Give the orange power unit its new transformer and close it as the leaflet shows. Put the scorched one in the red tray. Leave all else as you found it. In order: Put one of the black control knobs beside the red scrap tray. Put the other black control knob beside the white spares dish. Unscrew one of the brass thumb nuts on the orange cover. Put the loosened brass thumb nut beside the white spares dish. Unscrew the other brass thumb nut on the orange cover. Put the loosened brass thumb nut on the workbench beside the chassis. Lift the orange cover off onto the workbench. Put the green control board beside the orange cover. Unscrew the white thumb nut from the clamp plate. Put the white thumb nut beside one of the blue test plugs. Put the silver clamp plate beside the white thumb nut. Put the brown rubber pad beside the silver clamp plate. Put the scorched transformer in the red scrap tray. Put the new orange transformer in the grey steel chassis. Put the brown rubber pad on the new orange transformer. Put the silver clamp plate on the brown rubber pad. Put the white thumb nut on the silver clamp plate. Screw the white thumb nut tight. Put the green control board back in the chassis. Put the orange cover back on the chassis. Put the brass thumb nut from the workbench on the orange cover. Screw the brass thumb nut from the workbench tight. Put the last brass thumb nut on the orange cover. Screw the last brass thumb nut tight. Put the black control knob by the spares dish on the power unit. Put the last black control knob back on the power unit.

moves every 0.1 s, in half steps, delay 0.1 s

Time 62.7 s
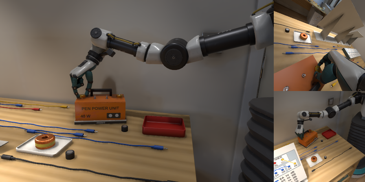C514 R445555455500600500421500439010t515529624i515564625m507545563r490542557l478541551e534511438

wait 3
R506494498
hold
R508494498
hold
hold
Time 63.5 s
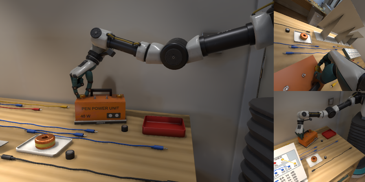C514 R445555455500600500421500439010t515530624i515564626m507545562r490543556l478542551e534511438

hold
R506494498500502500500t501510498i502489497
R506494498500508500500t500501500i500499500
R506494498500528500500t500498500i500502500
R506494496500550500500t500497500i500503500
R504496496500566500500
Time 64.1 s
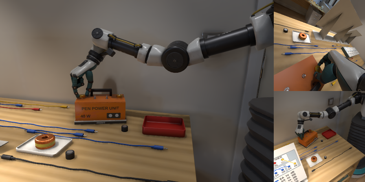C514 R445555455500600500417500445012t515528624i515567626m507545562r490543556l478542551e536515439

R502496496500580500500
R502498496500594500500
R502496496502606500500
R502496496502612500500
R502496496502618500500
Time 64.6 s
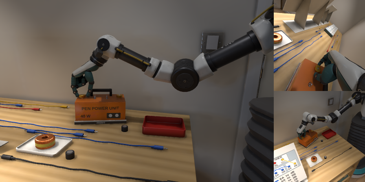C514 R445555454501600500401501511015t515526624i515569626m507545562r490543556l478542551e543531434

R502498496502618500500
R502496496502612500500
R502496496502600500500
R504494498502586500500
R504494498502556498500
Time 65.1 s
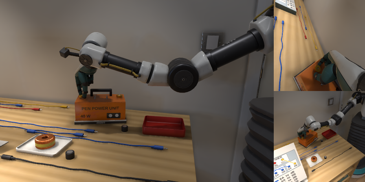C514 R445555454499600499450500587015t515526624i515569626m507545562r490543556l478542551e535525417

hold
Rm500499503r500499502l500499501
R504496498500500500500m500499506r500499504l501497503
Rt500499500m500500507r501497505l501498505
R504496496500498500500t500505500i500493499m499500509r500499508l501499507
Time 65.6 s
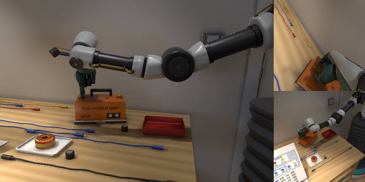C514 R445555454500600500473500596015t515526624i515569626m507544565r490541558l478540553e531518414

R502498498500496500500
R502498498500494500500i500498499
R502496498500494500500t500499500i500497500m500500501
R504496498500478500500t501507498i502491498m500500499r500500499l500500499
R502496498500450500500t501514496i502483496m500500497r500500497l500500497
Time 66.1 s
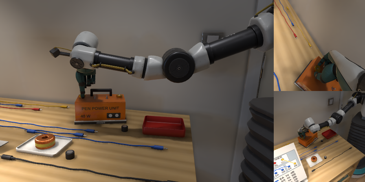C514 R445555454500600500470500595011t515529625i515567626m506544574r490540566l479539560e531519414

R504498498500422500500t501518494i503479493m500500497l501500497
R504496498498400500500m500500497r500500497
R504496498498388500500m500500497r500500497l501501498
R502498498500384502500m500500497l500500498
R502498498500384502500m500500497r500500497l500500498
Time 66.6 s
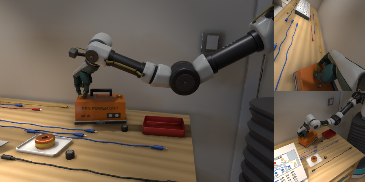C514 R445555454501600500419501558009t515531624i515565626m506544570r490540562l479539556e540531424

R504498498498386500500t502517495m500500497l500500498
R504498498498392500500m500500497r500501497l500501498
R504496498498410500500
R504498498498426500500m500500497r500501498l500501498
R504498498498438500500
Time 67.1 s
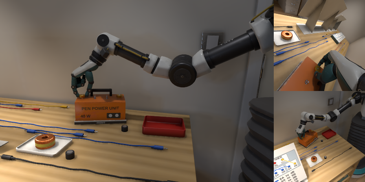C514 R445555455500600501404500472009t515530624i515565625m506544565r490541558l478540553e541525438

R504498498498446500500
R504498496500464500500m500501499r500501499l500501499
hold
hold
hold
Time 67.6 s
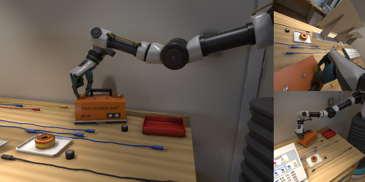C514 R445555455500600500421500439010t515530624i515565625m506545563r490542556l478542551e534511438

R506498496500502500500t501513496i502487496r500501500
R506498498500508500500t500504499i500496499r500501500
R504498498500530500500t500499500i500501500r500499500
R504498496500552500500t500497500i500503500r500499500
R504498496500568500500t501497500
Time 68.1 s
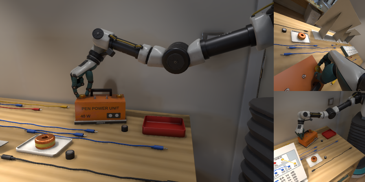C514 R445555455500600500415500448012t514528624i515566625m506545562r490542556l478542551e536515438

R502496496500582500500
R502494496500594500500
R502494496502606500500m500499505r500500503l500498504
R502494498502614500500m500499506r500499504l500499503
R502494498502618500500m500500506
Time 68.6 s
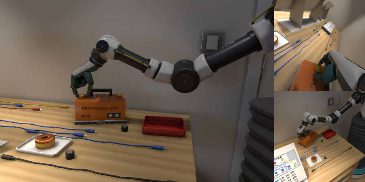C514 R445555454501600499402501520015t515526624i515568625m506544565r490542558l478540553e542530433

R502496498502618500500m500498504r500498503l501498503
R502494496502612500500m500499503r500498503
R502494498504600500500m500500502r500499503l501499503
R502492498504586500500m500501502
R504494498504556500500r500501501
